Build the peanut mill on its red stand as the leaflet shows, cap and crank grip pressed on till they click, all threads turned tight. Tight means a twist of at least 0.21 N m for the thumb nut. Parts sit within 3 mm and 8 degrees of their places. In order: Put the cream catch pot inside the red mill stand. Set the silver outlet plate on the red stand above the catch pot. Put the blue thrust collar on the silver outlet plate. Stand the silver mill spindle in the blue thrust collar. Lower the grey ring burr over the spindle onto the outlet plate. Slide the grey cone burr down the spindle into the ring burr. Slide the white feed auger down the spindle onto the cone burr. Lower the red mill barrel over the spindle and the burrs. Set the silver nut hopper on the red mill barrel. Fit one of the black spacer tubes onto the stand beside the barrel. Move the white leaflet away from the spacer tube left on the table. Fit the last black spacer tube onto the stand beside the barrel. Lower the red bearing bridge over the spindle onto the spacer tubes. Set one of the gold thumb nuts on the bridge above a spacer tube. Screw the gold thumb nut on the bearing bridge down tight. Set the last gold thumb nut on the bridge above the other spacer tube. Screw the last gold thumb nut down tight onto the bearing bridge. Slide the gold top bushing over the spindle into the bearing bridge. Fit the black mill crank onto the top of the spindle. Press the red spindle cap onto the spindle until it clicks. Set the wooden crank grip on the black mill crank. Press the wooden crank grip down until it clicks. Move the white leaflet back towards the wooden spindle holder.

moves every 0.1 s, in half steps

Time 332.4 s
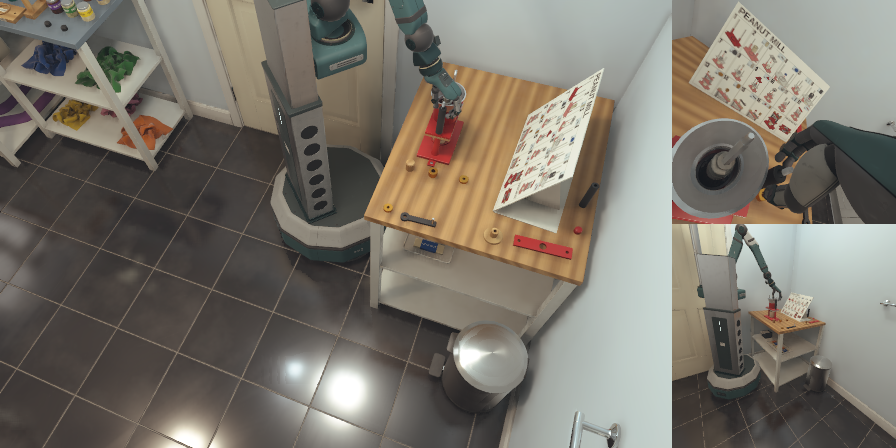C559 R565786517494600503575506434033t515522624i524570625m507571625e506660566

R500492500
R500478500
R500468500
R499466502
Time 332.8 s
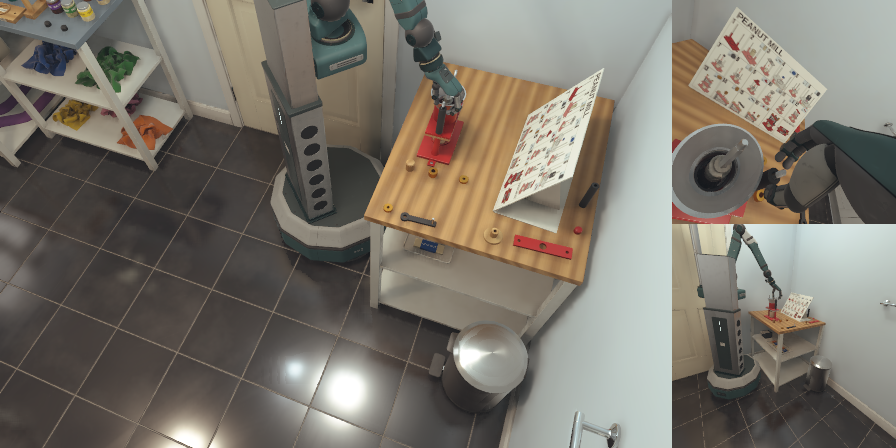C559 R565781517495600503575506434033t515523624i524571625m507570625e503659569

R500474500
R500488500
hold
hold
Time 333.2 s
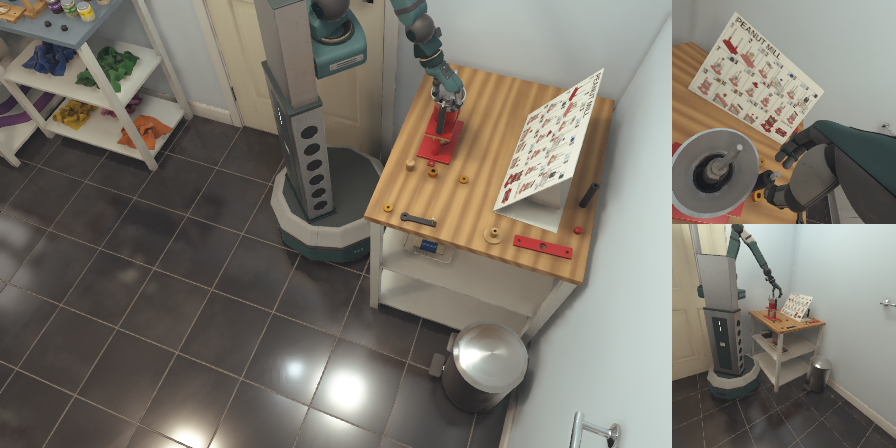C559 R565779517494600503575506434033t515523624i524571625m507570625e501658571

R516486499500496500500t500494500i500506500m500507500
R534472497497492500500
R563470493497486500500
R586476492494482501500
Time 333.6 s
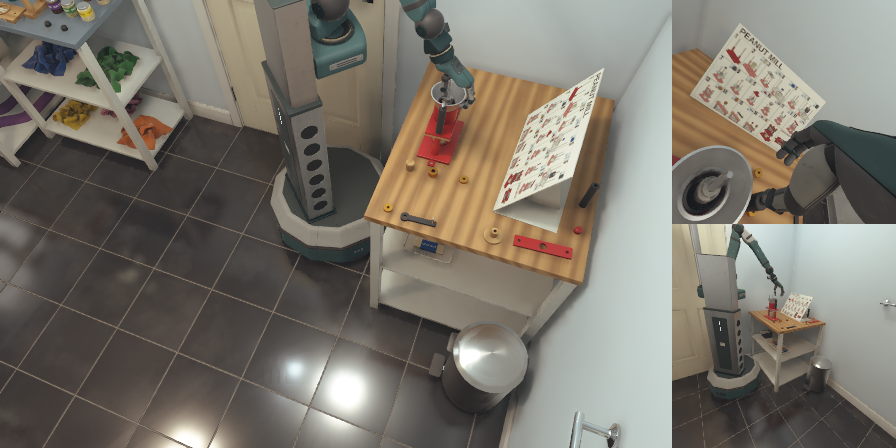C559 R574774516494600501579505439044t515517624i524576625m507577625e502658571

R602482487494480501500
R606486485494480501500
R606490482493480500500
R607490477493482500500
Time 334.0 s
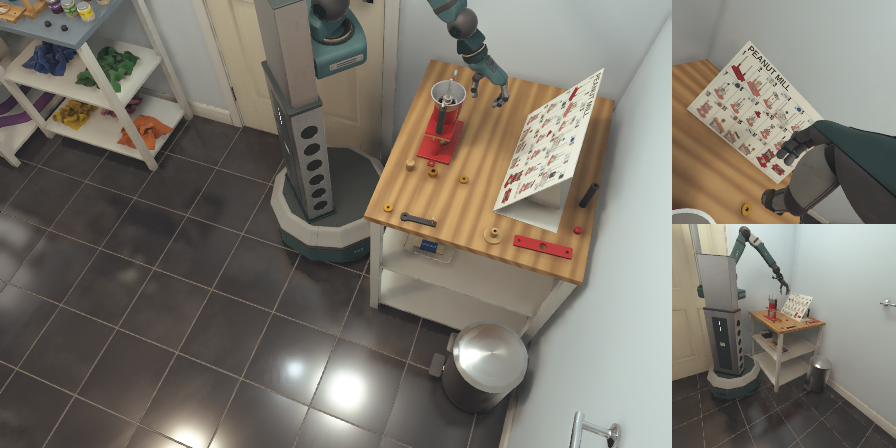C559 R595771512493600495587504451045t515517624i524576625m507577625e513662565

R606490475493484500500
R606490475493484500500
R606492472493486500500
R604492471494486498500
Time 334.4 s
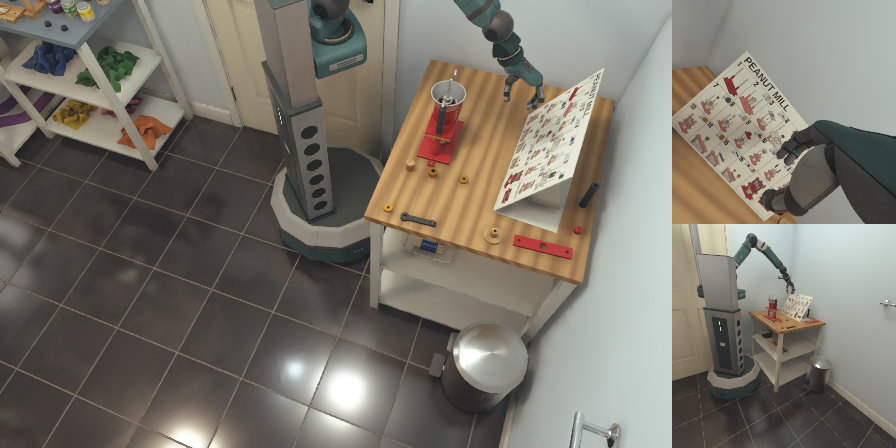C559 R616769505492599491592503461045t515517624i524576625m507577625e526670559

R604492471491486499500
R604492471491486499500
R604492471492488497500
R602494470492488497500
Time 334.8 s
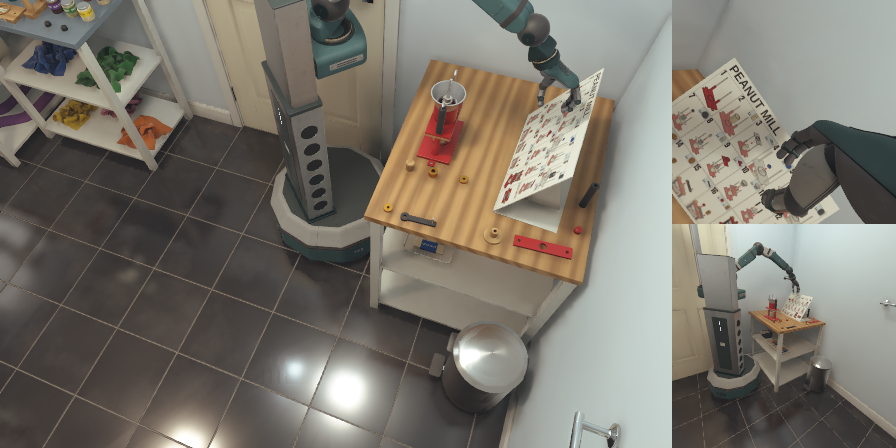C559 R637768499494599485595501470045t515517624i524576625m507577625e539682554

R600494470493488500500
R593494473493490500500
R578494477494492498500
R556496483495494497500
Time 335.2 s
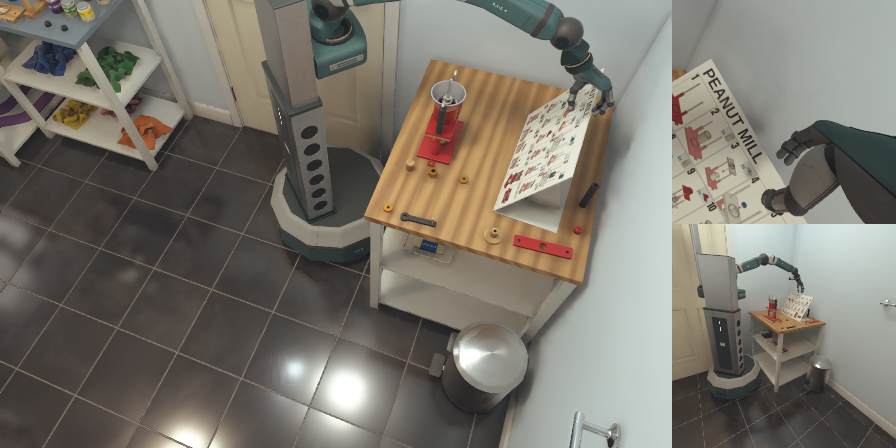C559 R655766493494598481597501476045t515517624i524576625m507577625e551700549

R530502492497496498500
R511506495
R501508498
R500506500
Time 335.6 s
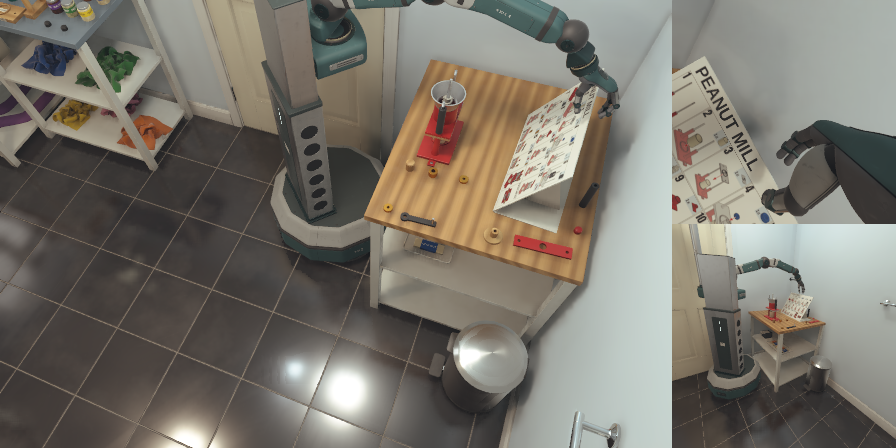C559 R657768493495598480597500477045t515517624i524576625m507577625e554706548

hold
hold
hold
R498516499
R497534500
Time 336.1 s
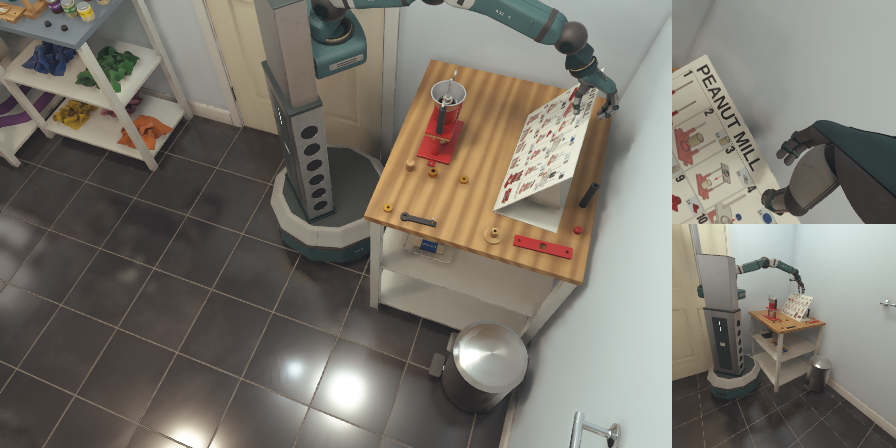C559 R657770493495598480597500477045t515517624i524576625m507577625e554706548

R499544502
R499540502
R499526502
hold
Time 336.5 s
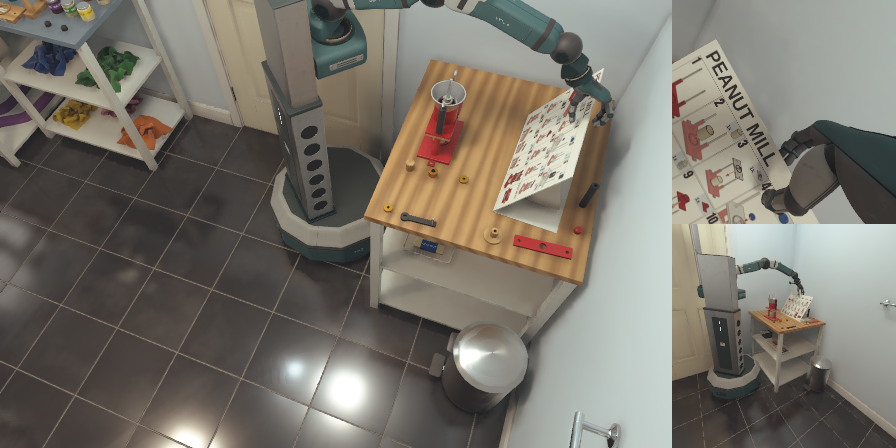C559 R657777493495598480597500477045t515517624i524576625m507577625e554708548

hold
Rt501505500i500495500m500495500
hold
Ri500495500
Rt500504500i500495500m500495500
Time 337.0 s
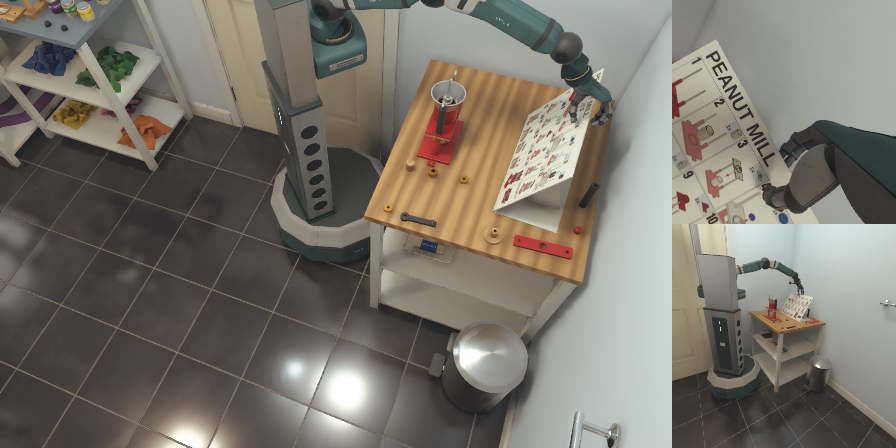C559 R657777493495598480597500477036t515521624i524572625m507573625e554708548

Ri500495500
Rt500503500i500495500m500496500
Rt500503500i500495500m500495500
Rt500503500i500495500
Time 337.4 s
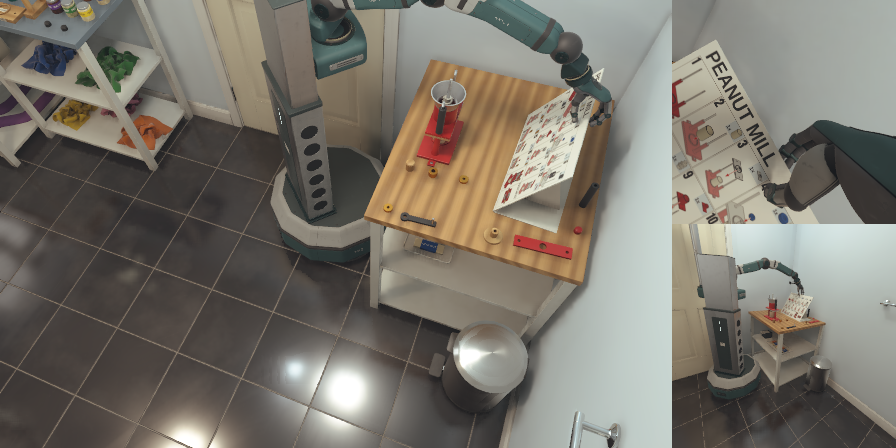C559 R657777493495598480597500477027t515524624i524566625m507568625e554708548

Rt500504500i500495500m500495500
Rt500504500i500495500m500495500
Rt500504500i500495500m500495500
Rt500504500i500495500m500495500
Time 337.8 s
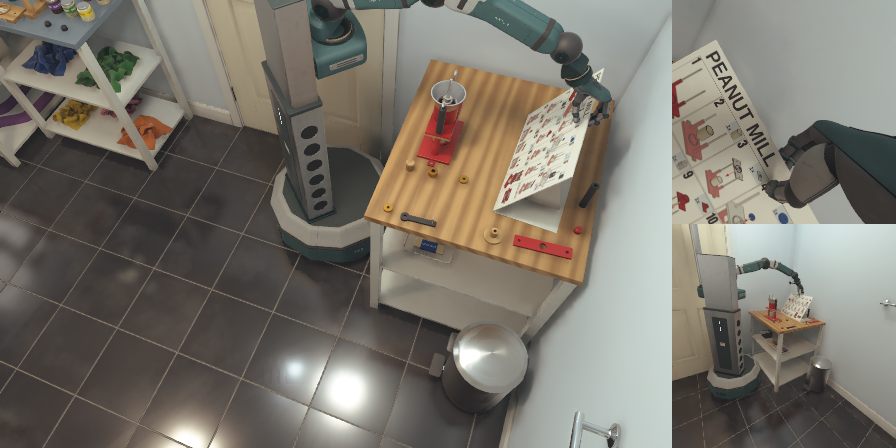C559 R657777493495598480597500477017t516529624i524560626m507561625e554708548

Rt500504500i500495500m500495500
Rt500504500i500499500m500495500
Rt499504500m500495500
Rt499504500m500495500
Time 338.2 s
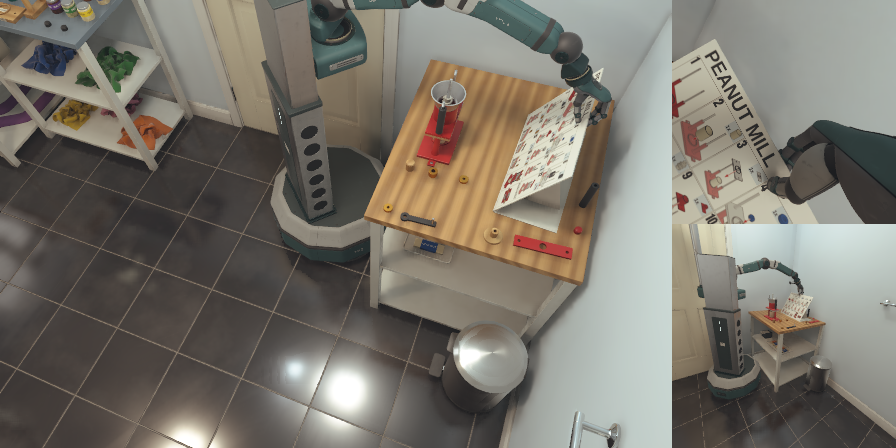C559 R657777493495598480597500477008t516533624i524558626m507555625e554708548

Rt500504500m500495500
Rt500504500m499500500
Rt500505500m500501499
Rt500503499i499497499m500496498
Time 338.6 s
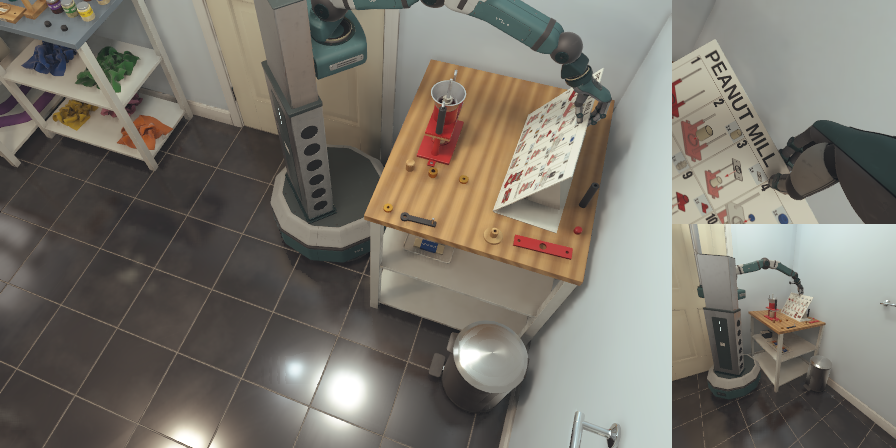C559 R657777493495598480597500477004t515537625i524558626m506555626e554708548

Rt501509496i499493497m499491496
Rt502516493i498489496m499488494
Rt502518493m499489495
Ri498493498
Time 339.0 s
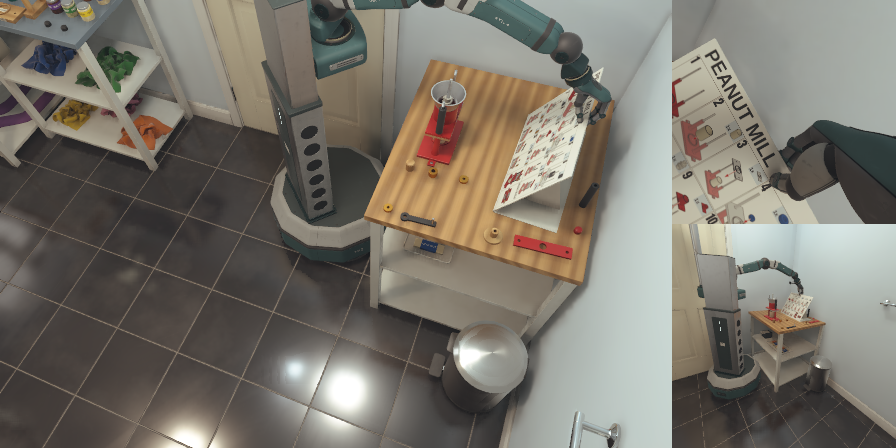C559 R657777493495598480597500477000t515538624i523554624m507552625e554708548

hold
hold
R481488509
R463476518
R447470526
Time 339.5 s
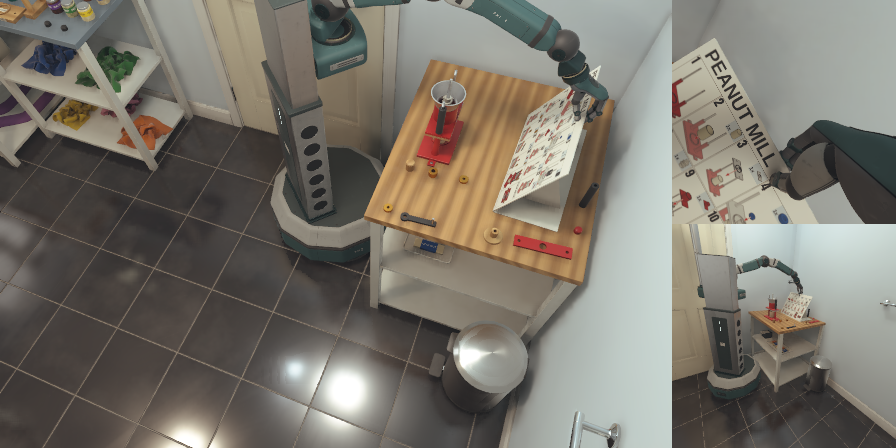C559 R655775494495598480597500477000t515539624i523554625m508552625e552701549

R446470528
R443474528
R444474527t501518493m498490494
R452472523502502501500
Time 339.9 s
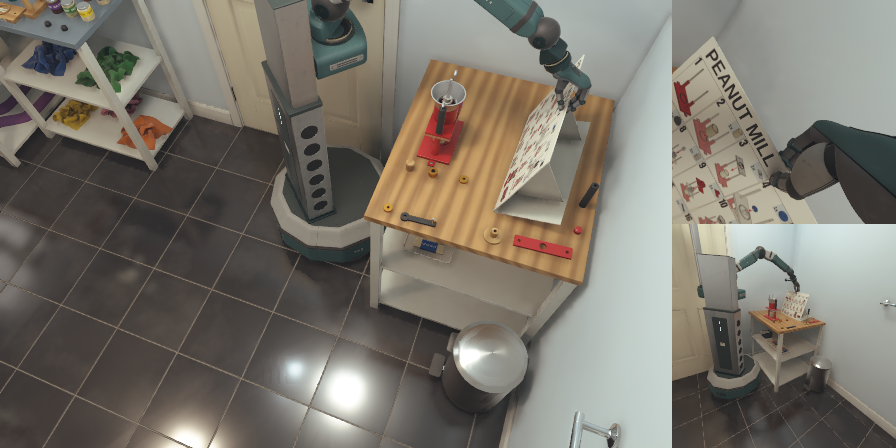C559 R642770500496598479597500477000t516539624i523554625m507551625e543686554

R466468517
R481478509
hold
hold
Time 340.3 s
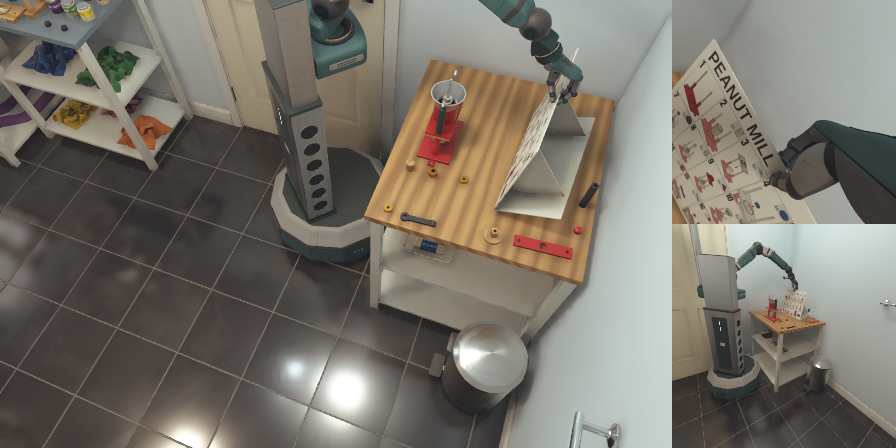C559 R637765502495598480597500477000t516539624i523554625m507550624e539681556

hold
hold
R479488492500502500500
R457478482500506500500
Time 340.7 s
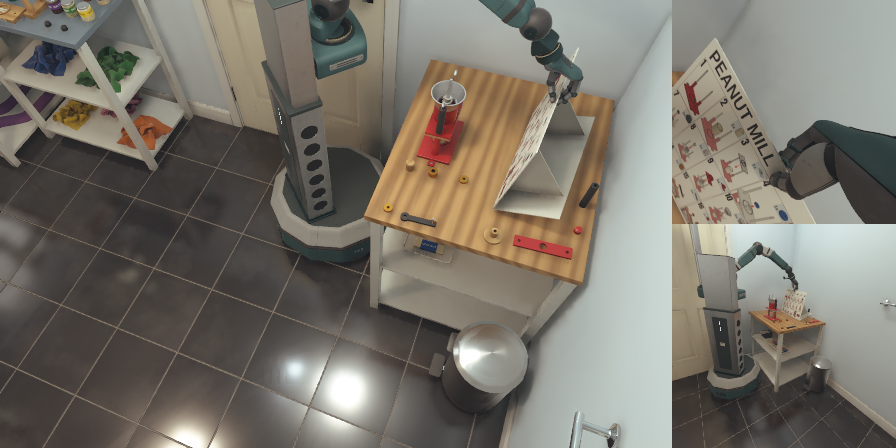C559 R636765502495598480597500476000t516539624i523554625m507550624e538681556

R433466470500510500500
R418460464500512500500
R407456459500514500500
R404456456500516500500
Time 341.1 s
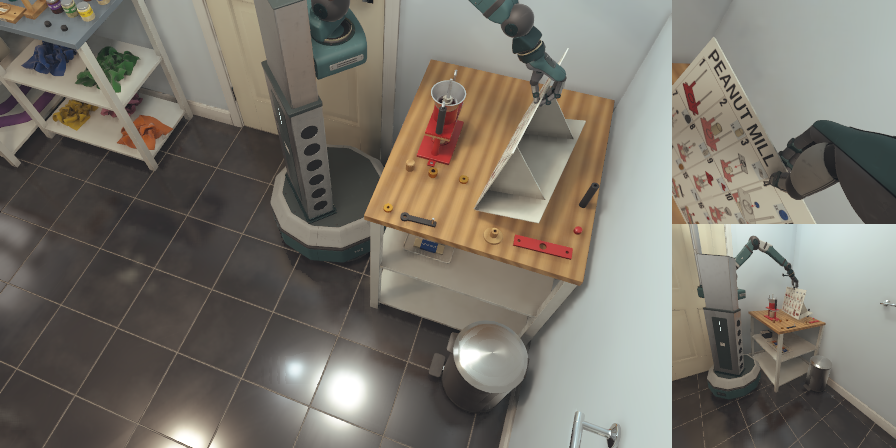C559 R621758495494598480595500468000t516539624i523554625m507550624e528672557

R402456455500516500500
R402454455500516500500
R402454455502518501500
R400454454502518501500t499518493i500494498m498491496
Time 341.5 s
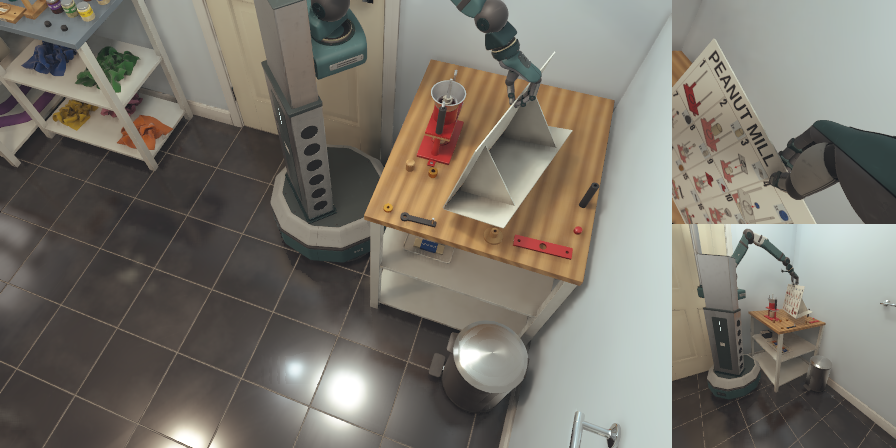C559 R601749487492598481590499457000t516539624i523554625m507550624e515665559

R401456452500518503500
R401454452499518502500
R400456454500520500500
R400454454500520500500
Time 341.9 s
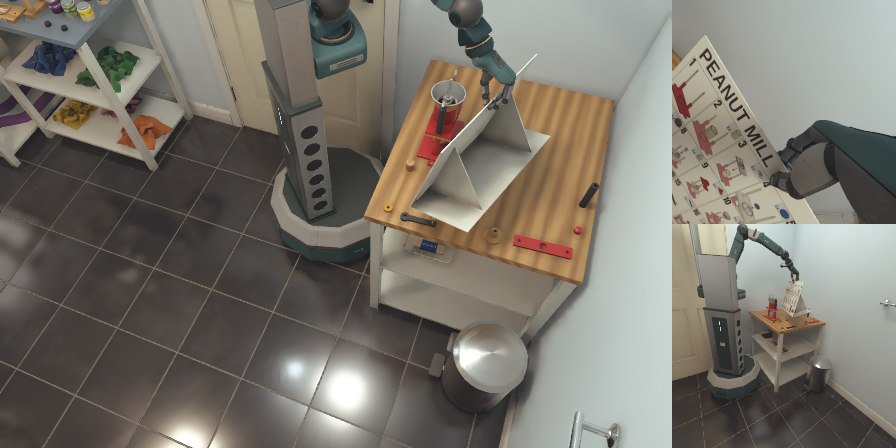C559 R582740478489598482584499445000t515539624i524553625m507551625e505661563

R400454454502520501500
R400456454502520501500
R403458453502520501500
R408458457500520500500
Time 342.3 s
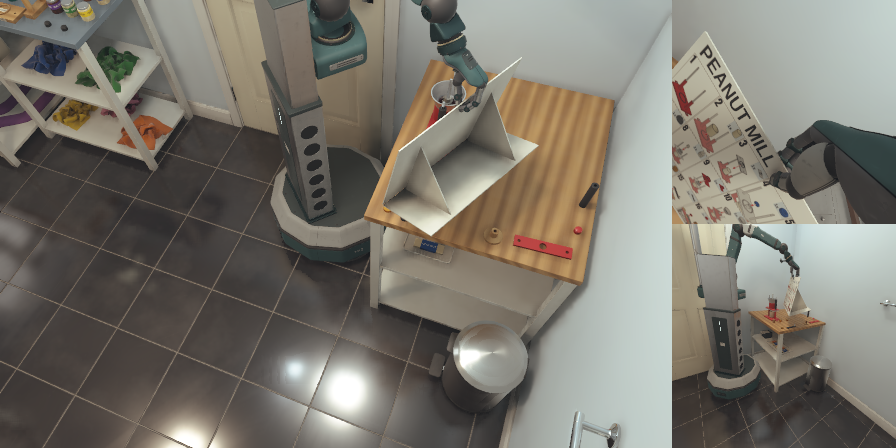C559 R562732470487598485575500434000t515539624i524553625m507551625e498658566

R423464463500516500500
R441472473499512502500
R466484483
hold
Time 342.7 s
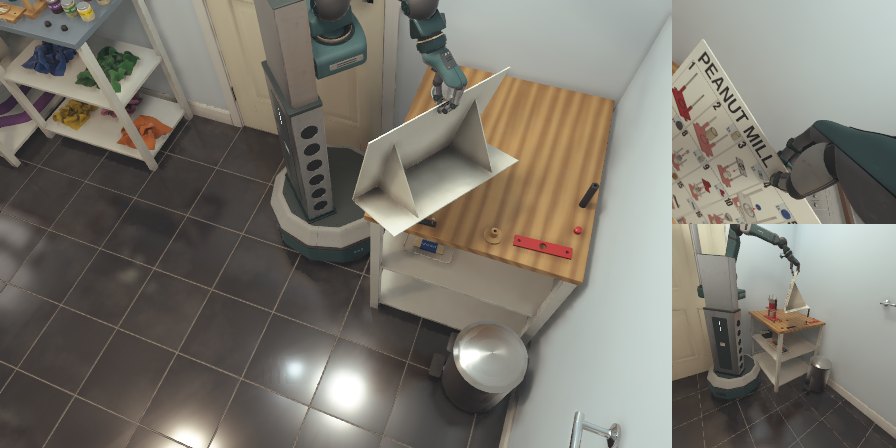C559 R550726464485598486569500427000t515539624i524553625m507551625e495658567

hold
hold
B499500500
B494500500
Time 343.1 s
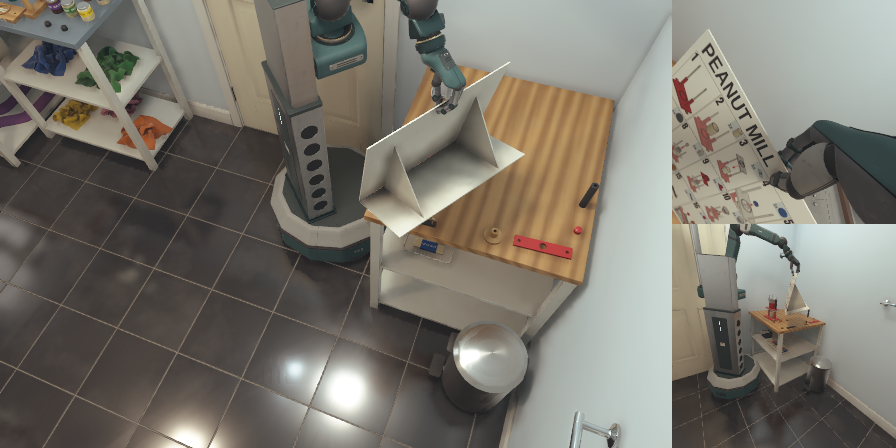C559 R550726464485598486569500427000t515539624i524553625m507551625e495658567

B484500500
B471500496
R494498498 B459501489
B449502486
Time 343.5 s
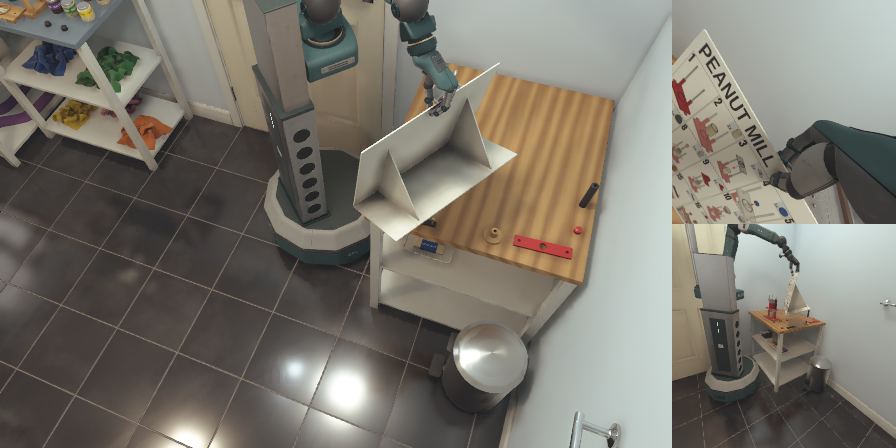C559 R543726461485598485570500429000t515539624i524553625m507551625e486658563

B441502488
B435502491
B432503492
B431503493
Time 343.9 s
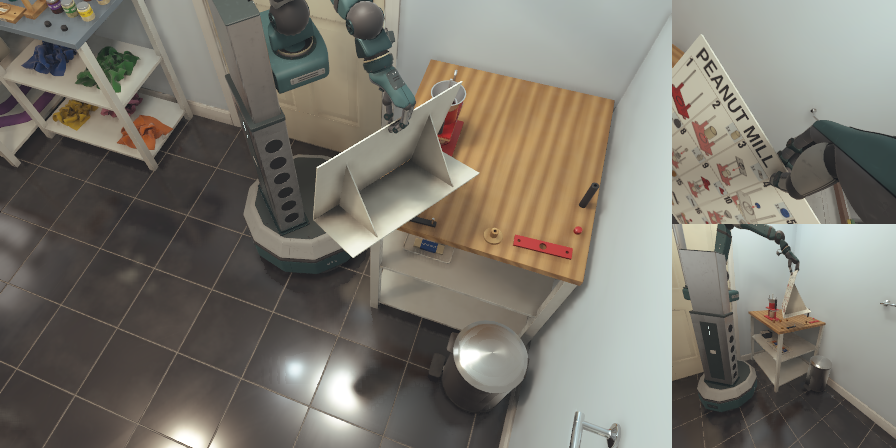C559 R518726450485598485569500428000t515539624i524553625m507551625e462658552

B432503496
B436503499
B442503500
B450502502
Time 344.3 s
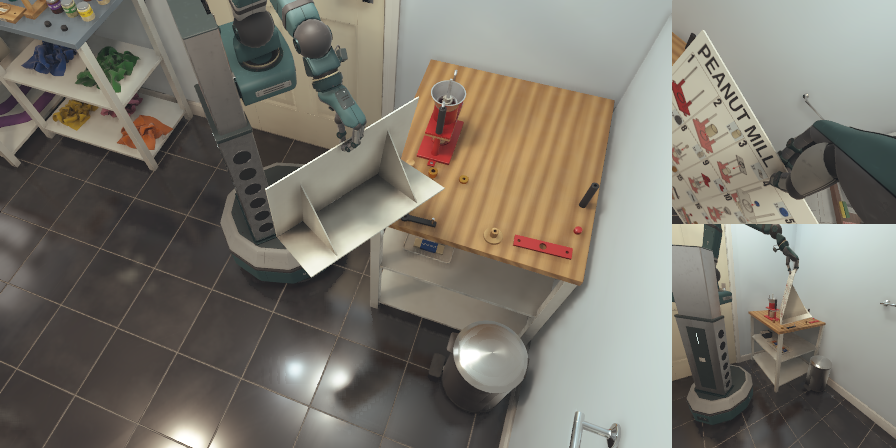C559 R492726438485598486568500427000t515539624i524553625m507551625e438658542

Ri499496498 B460502504
B472502503
B485502503
B495502502
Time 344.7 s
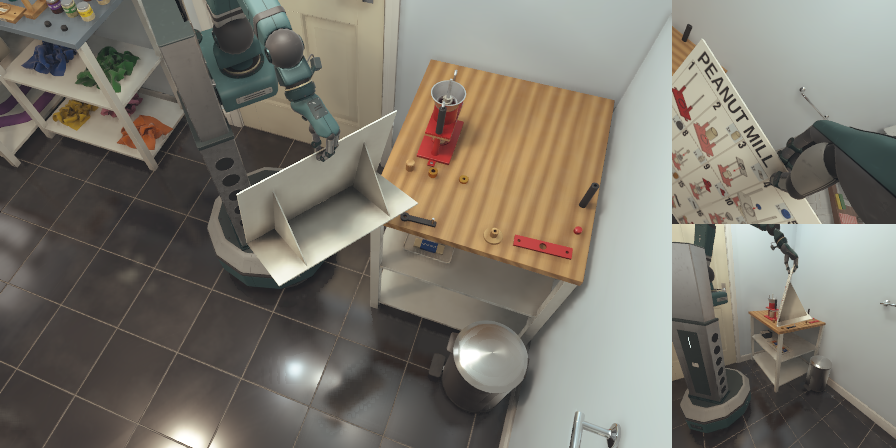C559 R480726434485598486569500427000t515539624i524554625m507551625e426658537

B500502495
B501502485
B501502474
R498498499501502498500 B500502466
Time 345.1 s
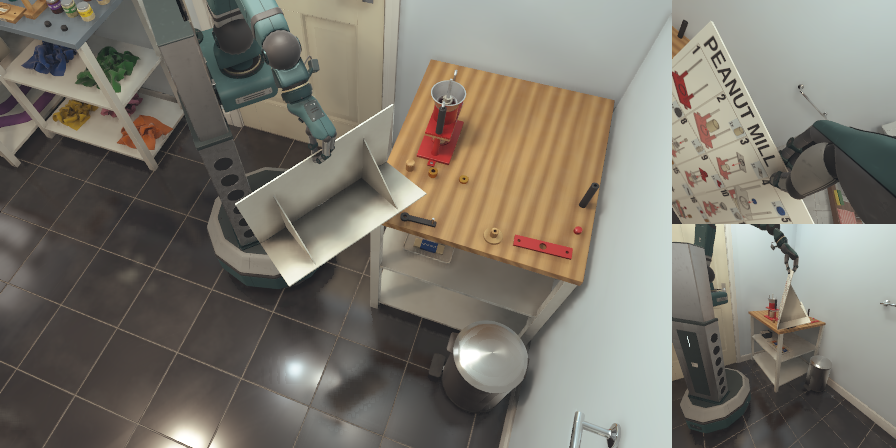C559 R477726431484598486566500425000t515539624i524554624m507551626e426658536

B500502459
R497498500500500500500 B500502453
R497498500 B500502447
B500502440
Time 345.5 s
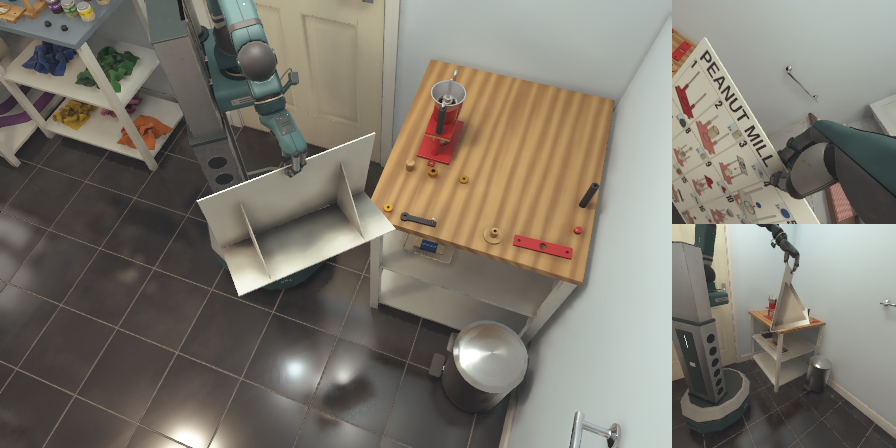C559 R461726423483598489556500417000t515539624i524554625m507551625e423658533

B501502435
R498498499 B501502429
B500502424
B500502420
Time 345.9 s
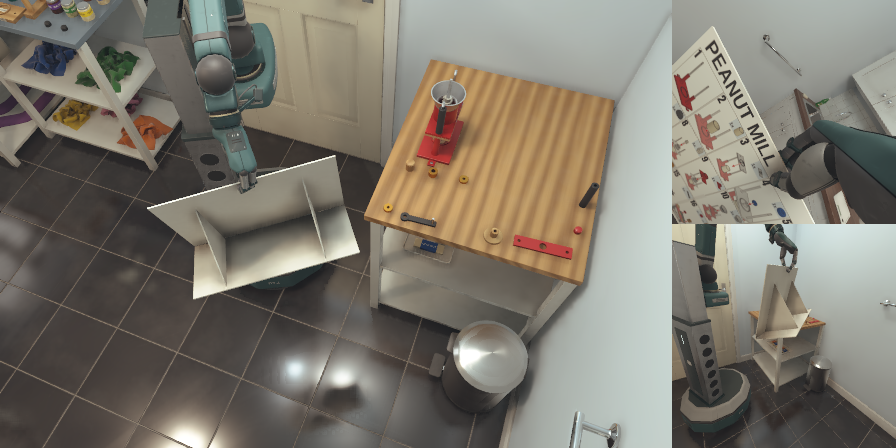C559 R434726413481598492538500407000t515539624i524554625m507551626e420658529

B501502418
B501502415
B501502412
B501502412
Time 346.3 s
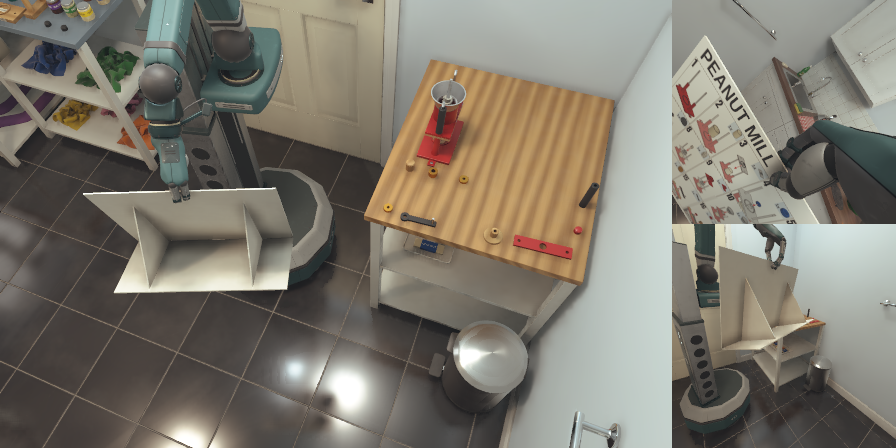C559 R400726410479598497514500401000t515539624i524554625m507551625e414658526

B502503412
B502503412
B502503413
Rm498489494 B502503415
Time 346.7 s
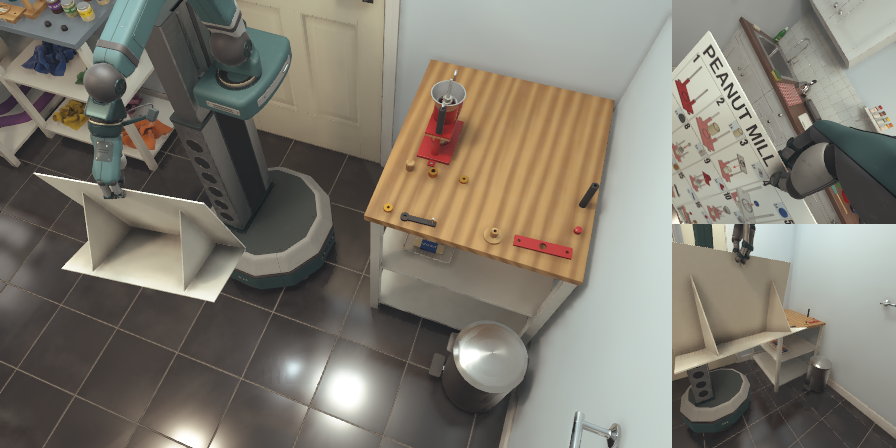C559 R365726415479598502489500401000t515539624i524554625m507551625e407658523

B501503418
B501503421
Rm501491495 B501503426
B501503430
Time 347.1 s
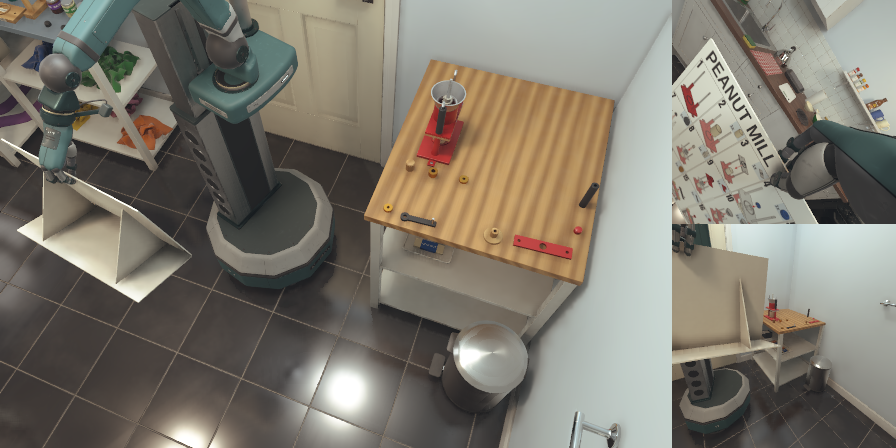C559 R336726426480598507467500405000t515539624i524554625m504550625e401658523

B501503435
B501503442
R502498501 B501503449
B500503455
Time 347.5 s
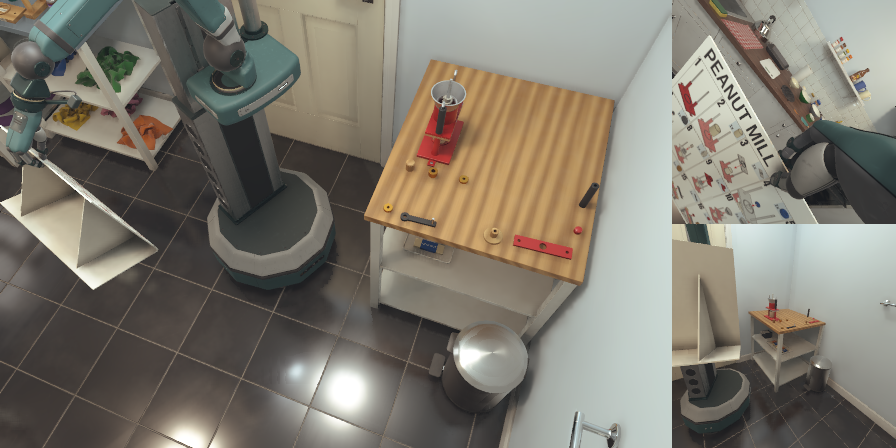C559 R316726439482598510452500412000t515540624i524554625m505551625e397658523

B500503463
R500498500 B500503471
B500503479
B500503486
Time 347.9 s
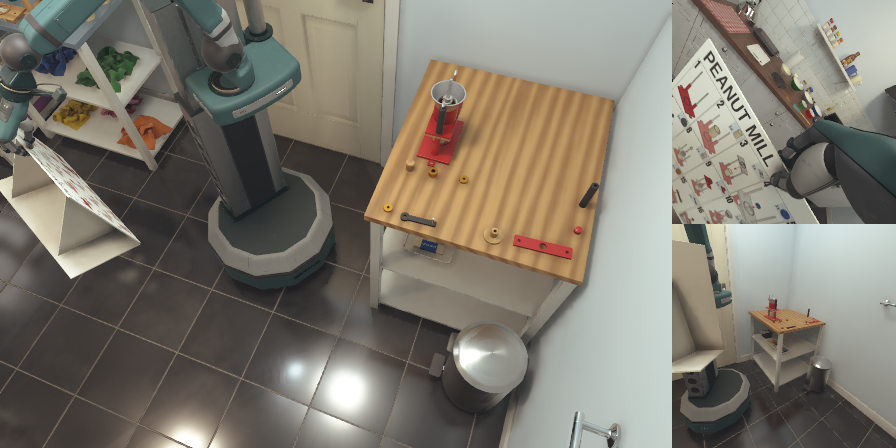C559 R307726447483598512444500417000t515540624i524554625m505551625e395658524

R501498498 B501503496
B506503508
R503498500 B515504521
B527504531
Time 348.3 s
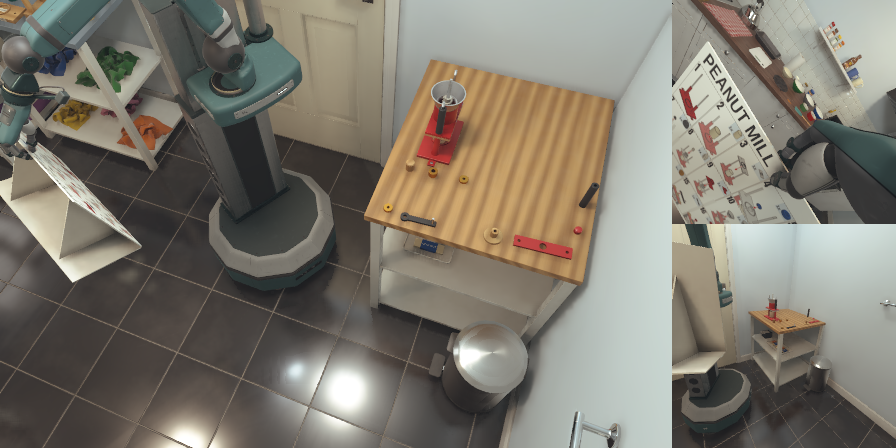C559 R312726441483598511448500415000t515540624i524555625m505551625e397658521

R505498496 B537504535
R505498496 B545504541
B551504551
B556504558
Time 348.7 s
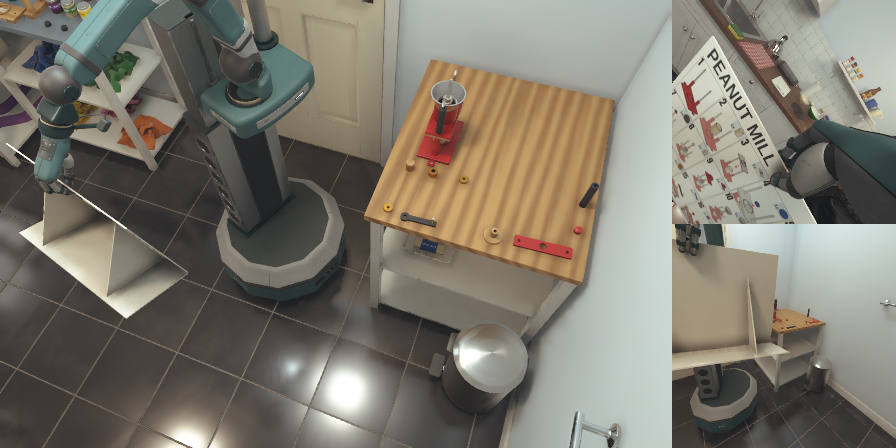C559 R339726418481598508460500408000t515540624i524554625m505551625e414658507

B558504563
R503498500 B558504565
B555503562
B551502557
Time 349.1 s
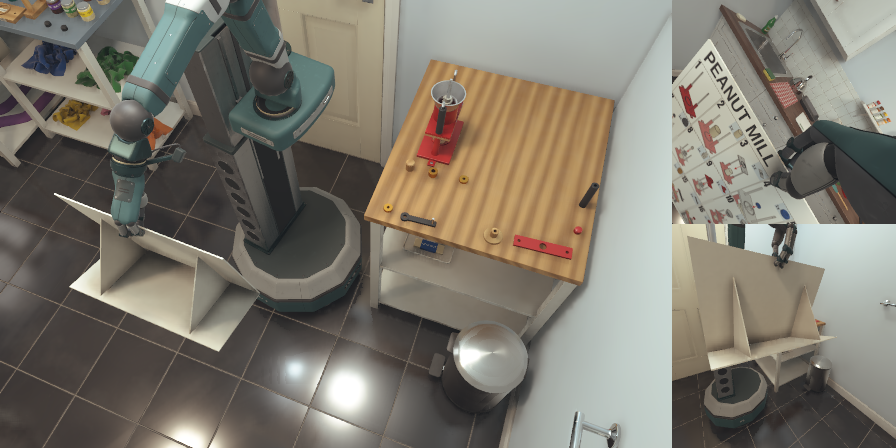C559 R390726387480598504483500402000t515540624i524554625m505551625e439658493

B544502550
B535501541
B525500527
R495496504 B514500512
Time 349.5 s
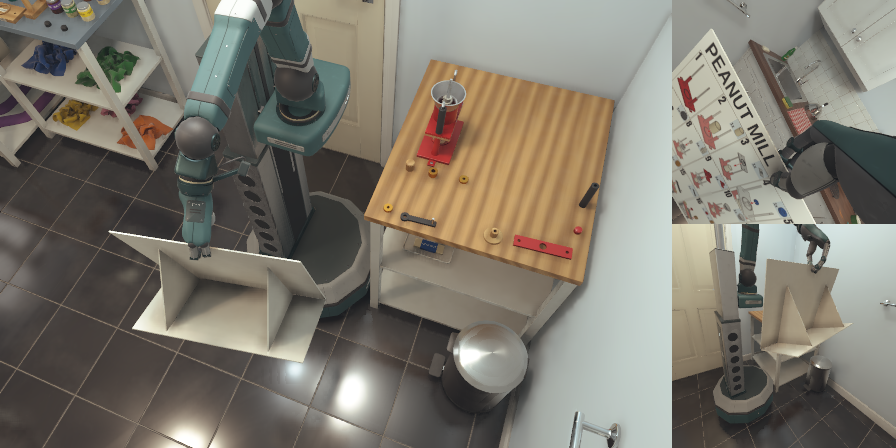C559 R423726375479598501496500400000t515540624i524554625m505551626e457658487

R493498503t499517492i498494498m500489494
hold
hold
hold
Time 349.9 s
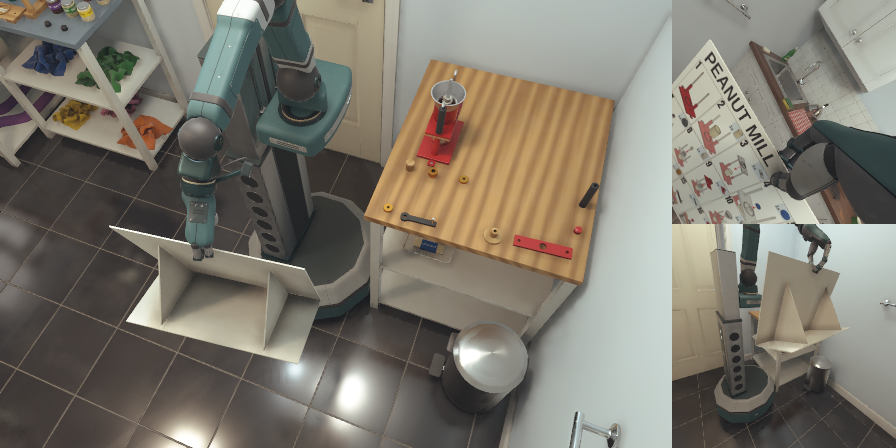C559 R423726375479598501496500400000t515540623i523554625m505551625e458658487

hold
hold
hold
hold
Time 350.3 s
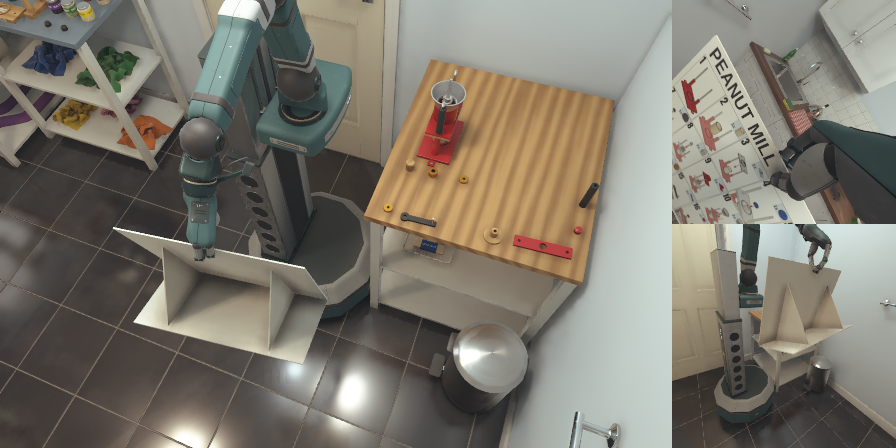C559 R424726375479598501496500400000t515540623i523554625m505551625e458658487

hold
hold
R524500500500496500500
R551502497500490500500
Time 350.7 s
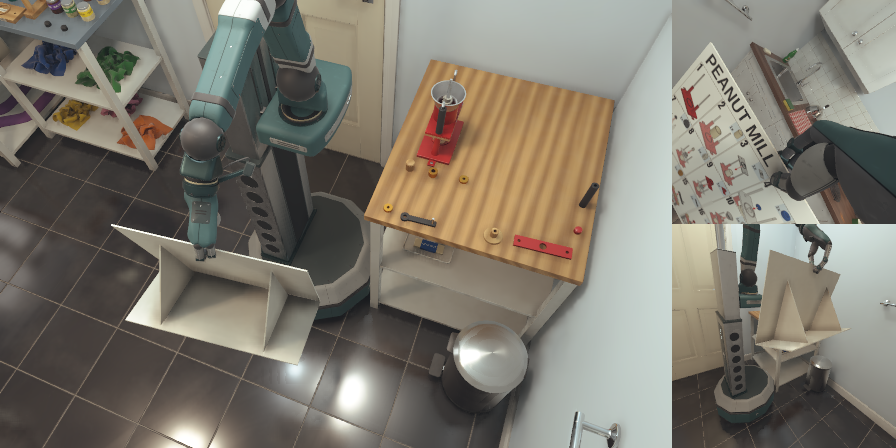C559 R425727375480598501497500400000t515539623i523554625m505550625e458658487

R577504496500484500500t498517493m500491495
R589506495500482500500
R597508498500480500500
R599508499500480500500
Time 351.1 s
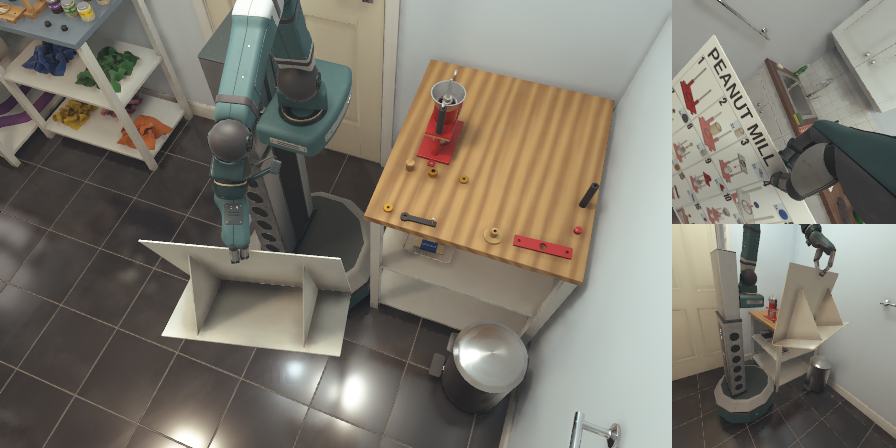C559 R442728374479598498510500400000t515539623i523554625m507551625e461657489

R600508500500480500500
R599508502500480500500
R600506504500480500500
R602506508500480500500
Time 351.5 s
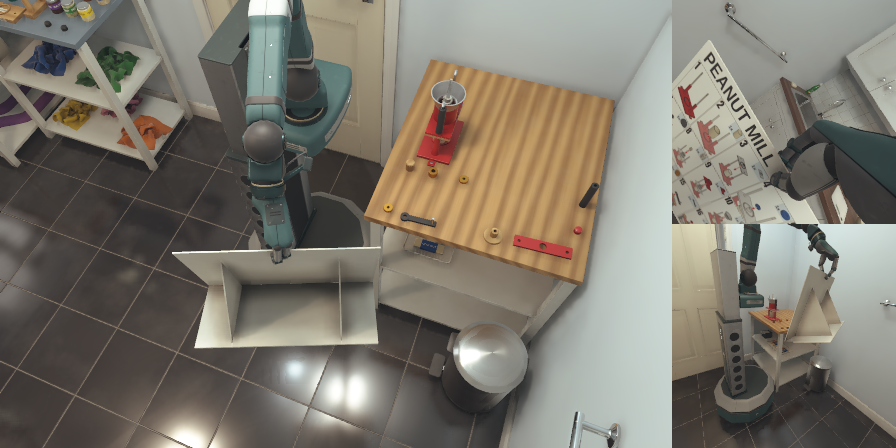C559 R458730374479598496522500403000t515539623i523554625m507551625e464657490

R602506511498480499500
R600508514498480499500
R598508521501480498500
R598508525501480498500
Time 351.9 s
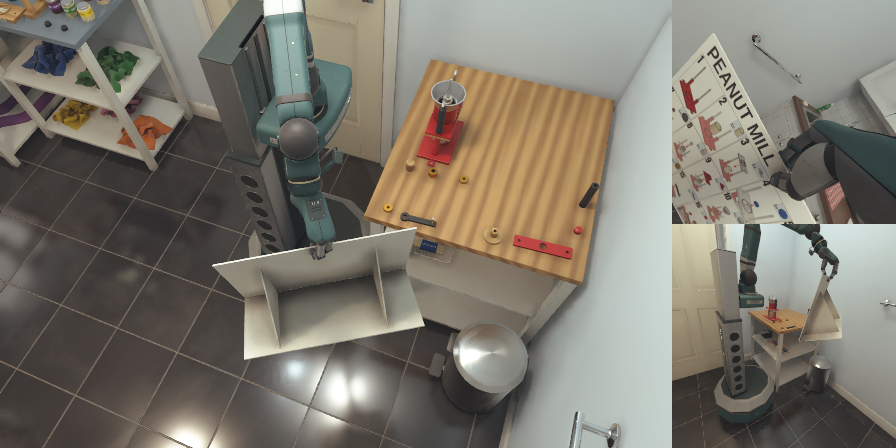C559 R480732377481598492538500407000t515539623i523554625m507551625e466657491

R598506528500478500500
R596506531500478500500
R595508535500478500500
R594508537501480498500
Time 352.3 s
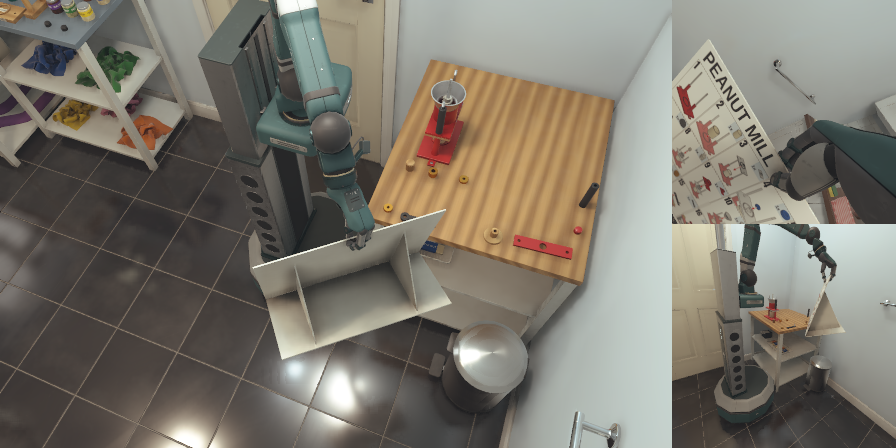C559 R499734383482598489552500414000t515539623i523554625m507551625e468656493

R593506541501480498500
R591506545501480498500
R589504548500478500500
R587504550498478499500
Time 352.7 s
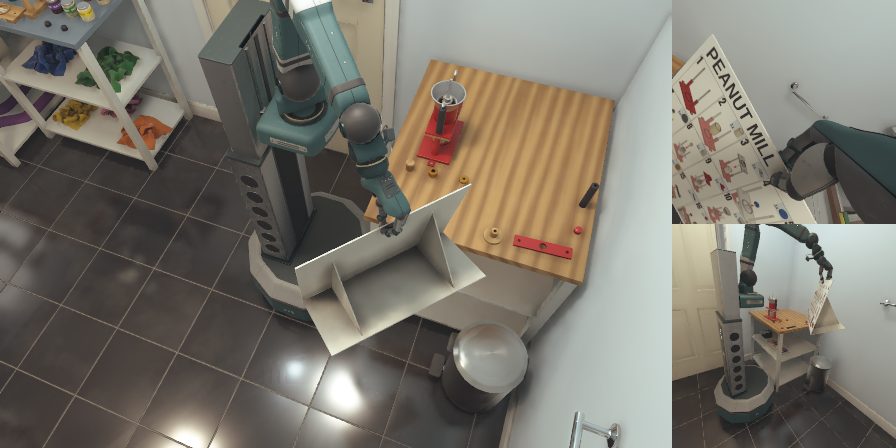C559 R514735390484598487562500422000t515539623i523554625m507551625e470656494

R587504550498478499500
R588504552501478498500
R588502552501478498500
R586500551501478498500
